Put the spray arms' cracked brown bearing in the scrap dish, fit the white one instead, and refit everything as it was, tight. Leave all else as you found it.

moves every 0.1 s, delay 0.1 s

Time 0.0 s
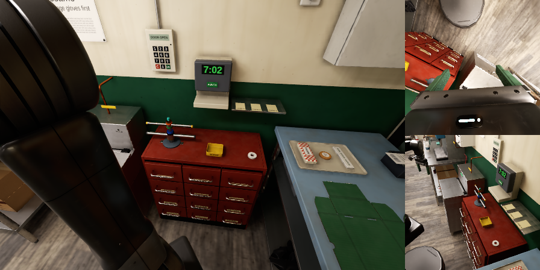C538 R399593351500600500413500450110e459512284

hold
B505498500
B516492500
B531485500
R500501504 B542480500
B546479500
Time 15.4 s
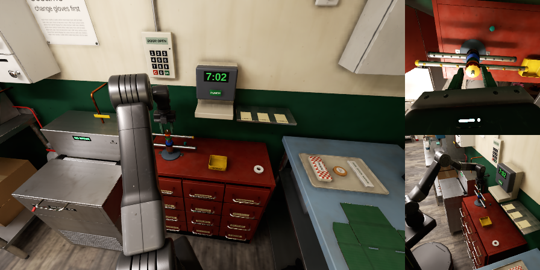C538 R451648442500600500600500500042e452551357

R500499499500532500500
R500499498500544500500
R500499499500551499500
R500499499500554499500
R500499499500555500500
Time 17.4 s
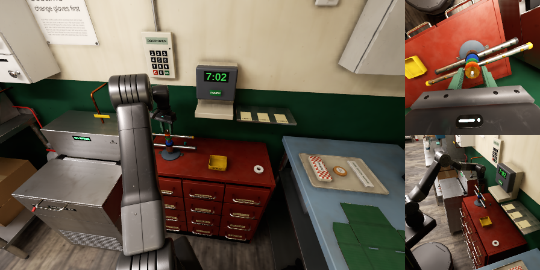C538 R451648442500600500415500552042e452551357

R500499498500555500500
R500499498500555500500
R500499499500555500500
R500499499500555500500
R500499499500554499500
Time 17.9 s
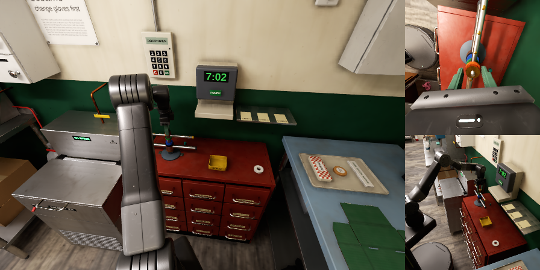C538 R451648442500600500500500600042e452551357

R499499499500549499500
R499499499500540500460
R500499498500523500460
R500499498501508500460
hold
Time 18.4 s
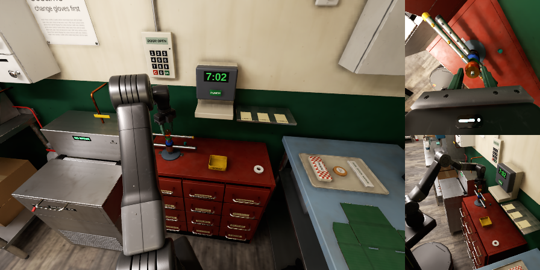C538 R451648442500600499570501571042e452551357

hold
R499499498500500500471
hold
hold
R499499499500484500500
R499499499500466500500
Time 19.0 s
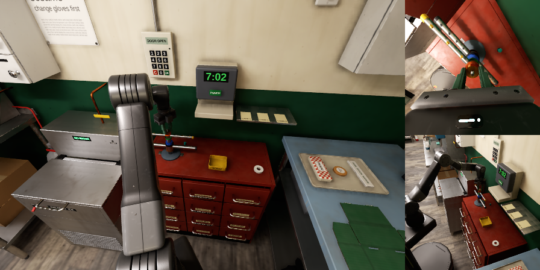C538 R451648442500600500569500572029e452551357

R499499499500454500500
R499499499500448500500
R499499498500446500500
R499499498500445500500
R499499498500444500500
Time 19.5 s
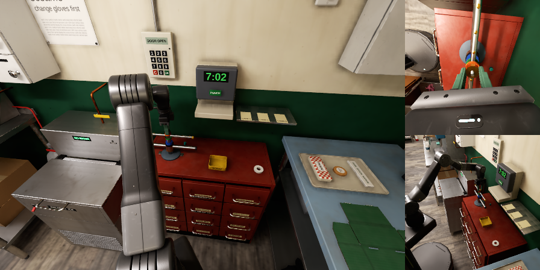C538 R451648442500600500487500599029e452551357

R499499498500444500500
R499499498500445500500
R499498498500445500500
R499498498500445500500
R499498498500445500500
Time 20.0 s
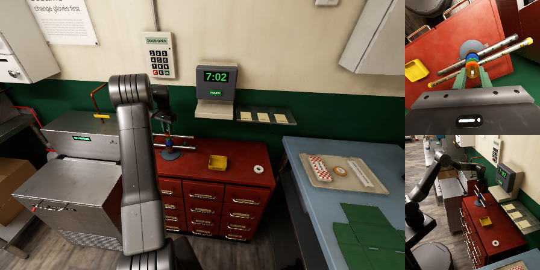C538 R451648442500600500408500540029e452551357

R499498498500444500500
R499498498500444500500
R499498498500445500500
R499498498500445500500
R499498498500444500500
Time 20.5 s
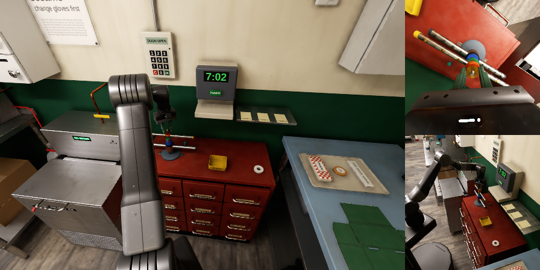C538 R451648442500600500418500442029e452551357

R499498498500444500500
R499498498500445500500
R499498498500445500500
R499498498500445500500
R499498498500444501500
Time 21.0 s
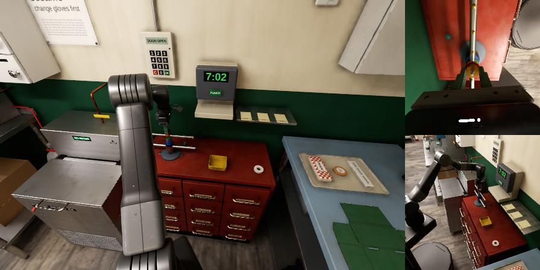C538 R451648442500600500507500400029e452551357

R500498498500444501500
R500498498500445500500
R500498498500445500500
R499498498500446500500
R499498498500452500500
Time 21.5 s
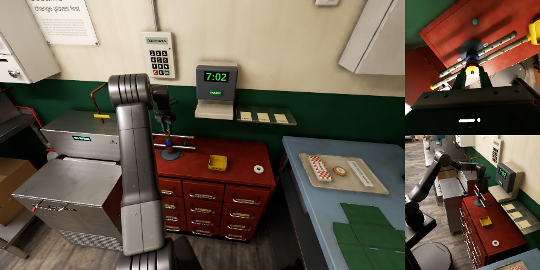C538 R451648442500600500589500454029e452551357

R499498498500460500513
R499498499500476500500
hold
hold
R500499498
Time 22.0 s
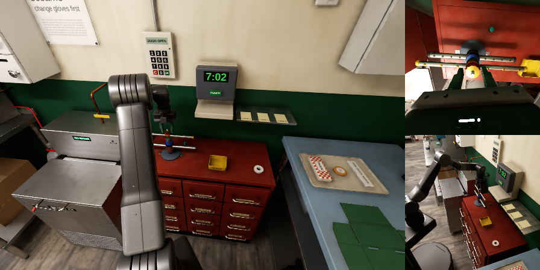C538 R451647442500600500600500501042e452551357

hold
R500499499500503500500
R500499499500516500500
R500499499500531500500
R500499499500544500500
R500499499500552500500
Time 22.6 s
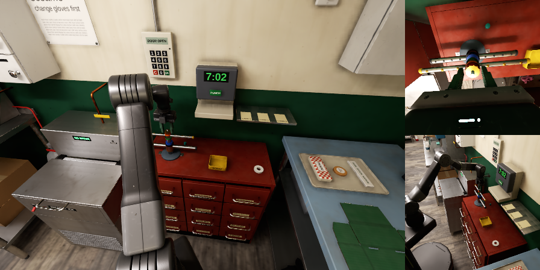C538 R451647442500600500597500477042e452551357

R500499498500554500500
R500499498500555500500
R499499499500555500500
R499499499500555500500
R500499499500555500500
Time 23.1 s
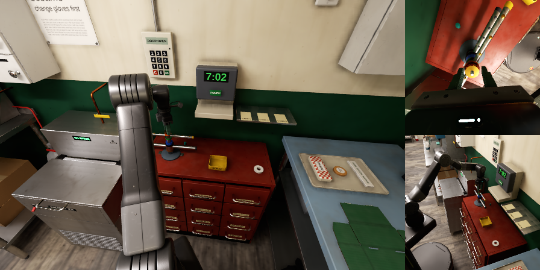C538 R451647442500600500534500406042e452551357

R500499499500555500500
R500499499500555500500
R500499499500555500500
R500499498499555500500
R500499498499555500500
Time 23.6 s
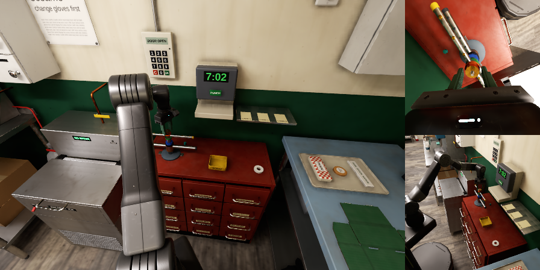C538 R451647442500600500437500422042e452551357

R500499499500555499500
R500499499500556499500
R499499498500556500500
R499499499500555500500
R500499499500555500500
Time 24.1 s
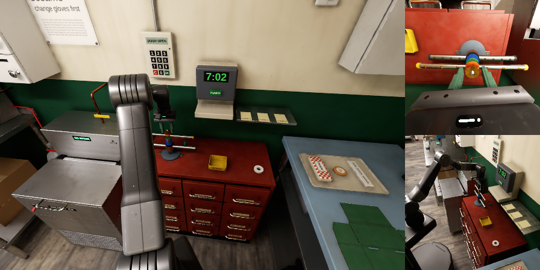C538 R451647442500600500401500514042e452551357

R500499499500555500500
R500499498500555500500
R500499498500555500500
R500499499500555500500
R500499499500555500500
